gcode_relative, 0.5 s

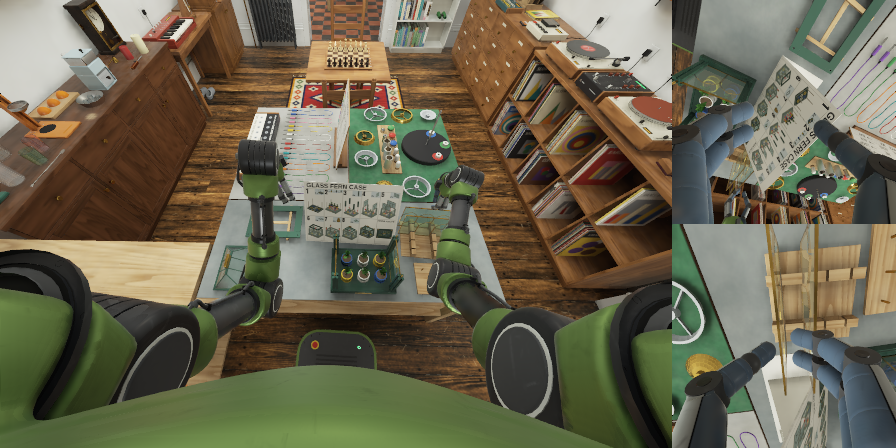R 676 -388 219, -1 1 -100, -100 5 1, 14, tips 0 -16 145, 12 15 146, -12 15 147. L 551 188 427, 13 -12 -98, 90 42 6, 55, tips 0 36 145, 12 -36 147, -12 -36 146. Base. Camera 103 2 986, 51 3 -86, 5 -100 0

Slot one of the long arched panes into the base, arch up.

T1 G91 G1 X0.5 Y-1.0 Z-5.6 A-0.1 B0.1 C-0.5 S14.4
T2 G91 G1 X-0.3 Y-0.1 Z0.1 A0.0 B0.0 C0.0 S55.2
